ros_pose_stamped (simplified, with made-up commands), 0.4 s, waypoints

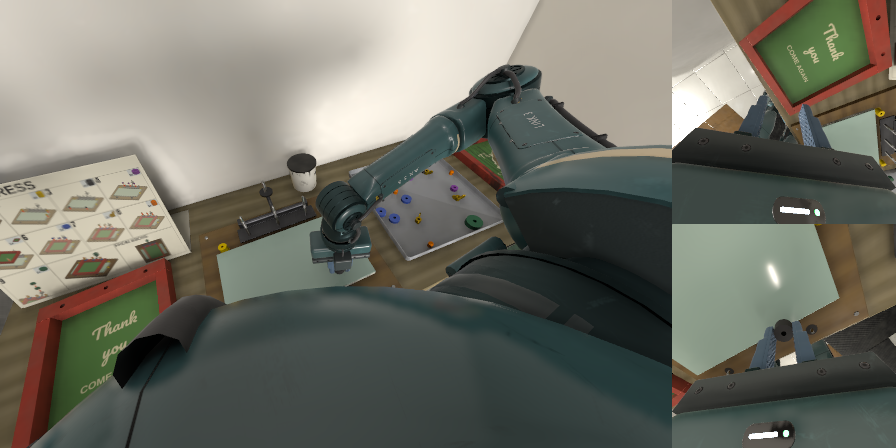R 285 -163 900, 1 -1 -100, -40 -91 0, 24. L 317 351 1044, -1 1 -100, 71 -71 -1, 45. Base. Head -31 53. Camera 93 -38 1365, 52 -31 -80, -51 -86 0
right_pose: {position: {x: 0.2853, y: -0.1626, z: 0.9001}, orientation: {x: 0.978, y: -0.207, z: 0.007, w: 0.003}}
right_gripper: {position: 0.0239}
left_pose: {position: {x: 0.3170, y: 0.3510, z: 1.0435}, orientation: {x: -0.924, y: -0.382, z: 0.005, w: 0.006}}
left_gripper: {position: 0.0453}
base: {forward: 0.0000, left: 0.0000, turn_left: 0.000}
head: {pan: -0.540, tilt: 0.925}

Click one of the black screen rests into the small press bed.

right_pose: {position: {x: 0.2613, y: 0.0016, z: 0.8977}, orientation: {x: 0.997, y: -0.075, z: 0.005, w: 0.002}}
right_gripper: {position: 0.0000}
left_pose: {position: {x: 0.3171, y: 0.3511, z: 1.0437}, orientation: {x: -0.924, y: -0.382, z: 0.005, w: 0.005}}
base: {forward: 0.0001, left: 0.0000, turn_left: 0.000}
